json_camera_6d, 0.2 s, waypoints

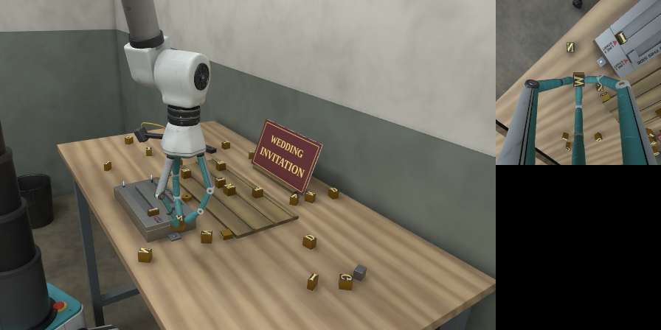R -132 108 833, -7 93 37, 59 -26 77, 18, tips 0 -17 200, 17 10 200, -8 6 198. Base. Camera 529, 3 -92 -40
{"arm": {"position": [-0.132, 0.108, 0.833], "rotation": [-0.807, -0.273, 0.524, 0.586, -0.261, 0.767], "gripper": 0.018, "thumb": [0.000, -0.017, 0.200], "index": [0.017, 0.010, 0.200], "middle": [-0.008, 0.006, 0.198]}, "base": [0.000, 0.000, 0.000]}

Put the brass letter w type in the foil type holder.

{"arm": {"position": [-0.154, 0.080, 0.888], "rotation": [-0.963, -0.014, -0.271, -0.247, -0.363, 0.898], "gripper": 0.003, "thumb": [0.000, -0.009, 0.197], "index": [0.009, 0.000, 0.197], "middle": [-0.005, 0.004, 0.197]}, "base": [0.000, -0.001, 0.000]}
